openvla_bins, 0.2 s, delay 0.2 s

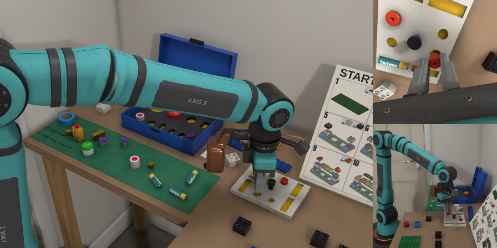R 175 144 1077, 0 80 60, -5 59 -80, 18. Camera 1582, 0 -80 -59

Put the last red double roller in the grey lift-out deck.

128 129 129 128 128 128 23
